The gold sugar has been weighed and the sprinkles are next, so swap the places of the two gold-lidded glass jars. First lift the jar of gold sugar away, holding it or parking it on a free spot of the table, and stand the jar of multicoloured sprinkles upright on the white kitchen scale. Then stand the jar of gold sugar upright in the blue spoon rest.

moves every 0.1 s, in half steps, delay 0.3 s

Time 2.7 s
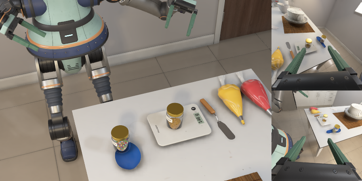C544 R401721546583555489488498401080e299736555 L531726562470542414407466516080e525757650

hold
L499508487501500504500
L496520465506498511500
L495532441511496517500
L493542422517494517500
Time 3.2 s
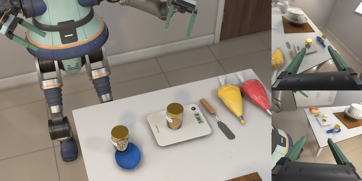C544 R401721546583555489488498401080e299736555 L531726562470541414408465516080e525757650

L493546419520494514500
L493544425521494507500
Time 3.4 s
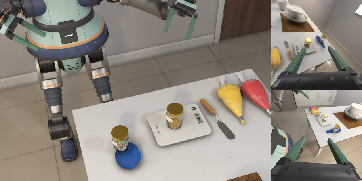C544 R401721546583555489488498401080e299736555 L530729557468543415409460514080e525756649

L493538436521492501500e530450473
L496534448520492500500
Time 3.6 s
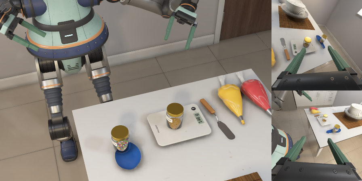C544 R401721546583555489488498401080e299736555 L529734548467547418412454509080e528753648

L496532453520492497500
L500530458520492494500
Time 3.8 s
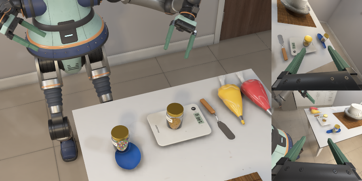C544 R401721546583555489488498401080e299736555 L528738540468553422413452503080e531747645

L500528458520492492500
L497532455521490490500
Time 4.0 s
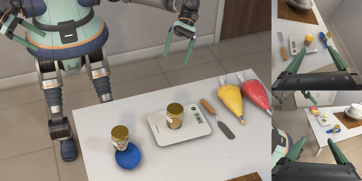C544 R401721546583555489488498401080e299736555 L527742534470559425412452497080e534742642

L496540448528488486500
L496546439537484480500
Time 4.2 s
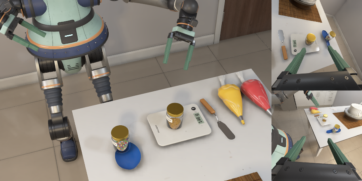C544 R401721546583555489488498401080e299736555 L527746530474566429411455491080e536737638

L496546436540482475500
L496544439540480472500
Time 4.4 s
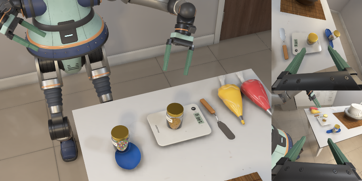C544 R401721546583555489488498401080e299736555 L526749524479573435410460484080e536737630

L497536452535480473500
L497526463528484475500
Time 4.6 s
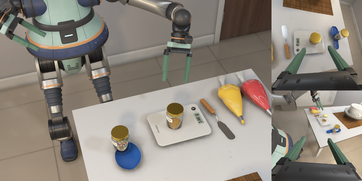C544 R402721546583555489488498401080e299736555 L526754517490583445408471474080e534738617

L499516479517490483500
L500506492507496493500
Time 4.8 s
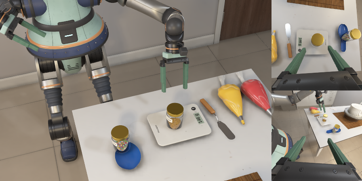C544 R401721546583555489488498401080e299736555 L525759511503591458408486464080e530737604

hold
hold
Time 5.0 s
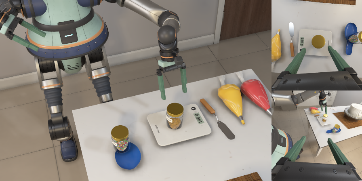C544 R401721546583555489488498401080e299736555 L525761507513593467409498458080e526735594

L499506499
L497524492
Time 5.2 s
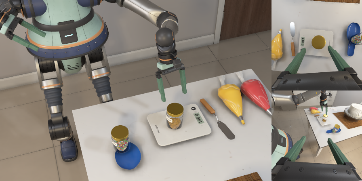C544 R401721546583555489488498401080e299736555 L525761507515594468410500457080e524734592

L496546482500502500500
L500568475
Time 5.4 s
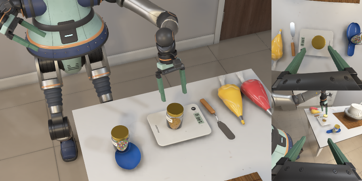C544 R401721546583555489488498401080e299736555 L525761507515594468409500458080e524734591

L506582472500502500500
L510578473
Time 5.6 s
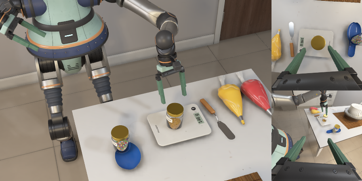C544 R401721546583555489488498401080e299736555 L524765506515594468409500458080e524735591

L510564479
L507544484
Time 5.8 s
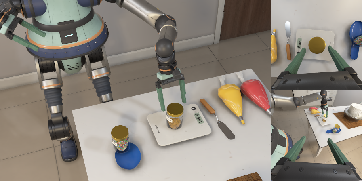C544 R401721546583555489488498401080e299736555 L524773503515594468409500458080e523737591

L506528492
L503514497
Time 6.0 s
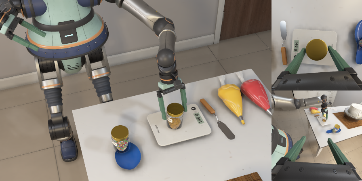C544 R401721546583555489488498401080e299736555 L526781500514594469409500459080e521740589

hold
hold
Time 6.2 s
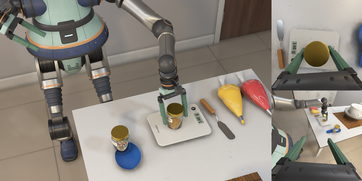C544 R401721546583555489488498401080e299736555 L526785498514594468409500459080e519741588

L500498500500500500460
L500500500500500500460
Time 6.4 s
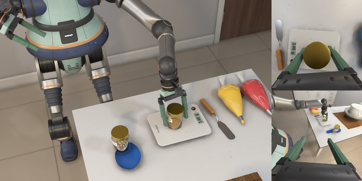C544 R401721546583555489488498401080e299736555 L526787498514594468409500459080e519742588

L499500499500500500460
L500500500500500500460
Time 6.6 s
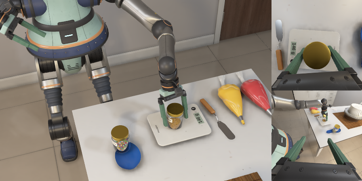C544 R401721546583555489488498401080e299736555 L526787498514594468409500459079e519742588

L500498500500500500490
L500486500500500500490
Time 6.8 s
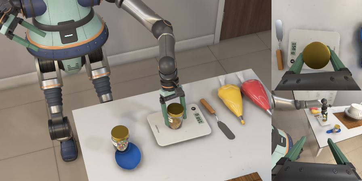C544 R401721546583555489488498401080e299736555 L526787498514594468409500459066e519742588

L500470500500500500490
L499452499
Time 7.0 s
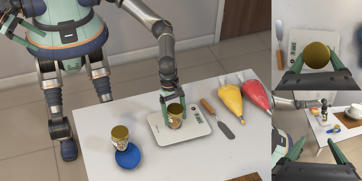C544 R401721546583555489488498401080e299736555 L526787498514594468409500459065e519742588

L500448500
L500466500
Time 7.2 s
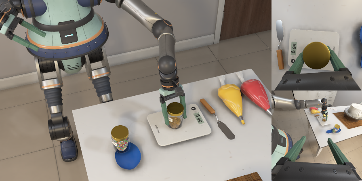C544 R402721546583555489488498401080e299736555 L526785498514594468409500459065e519741588

L500488500
hold
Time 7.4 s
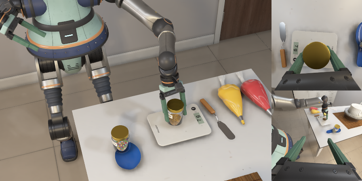C544 R401721546583555489488498401080e299736555 L526779498514594468409500459065e519739588

hold
hold
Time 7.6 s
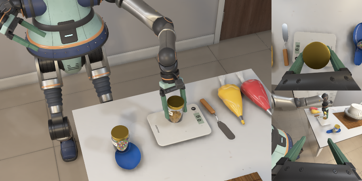C544 R401721546583555489488498401080e299736555 L526777498514594468409500459065e520737587

hold
L473500498500504500500
L442500498500508500500
L417500498500514500500e486520494
